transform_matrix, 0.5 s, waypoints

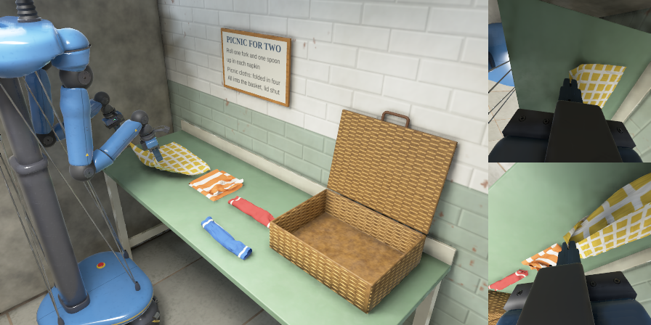R 373 -182 971, 28 0 -96, 33 94 10, 2. L 374 205 971, 29 0 -96, 96 -4 29, 2. Base. Camera -380 -1633 1772, 59 66 -47, 74 -67 -3
right matrix: -0.899 0.334 0.284 0.373 0.349 0.937 0.002 -0.182 -0.266 0.101 -0.959 0.971; gripper: 0.002
left matrix: 0.033 0.958 0.286 0.374 0.999 -0.035 0.004 0.205 0.013 0.285 -0.958 0.971; gripper: 0.002
base: 0.000 0.000 0.000

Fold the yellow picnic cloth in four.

right matrix: -0.911 0.336 0.238 0.352 0.346 0.938 -0.001 -0.188 -0.224 0.081 -0.971 0.967; gripper: 0.003
left matrix: 0.033 0.971 0.236 0.353 0.999 -0.034 0.000 0.203 0.008 0.236 -0.972 0.968; gripper: 0.003
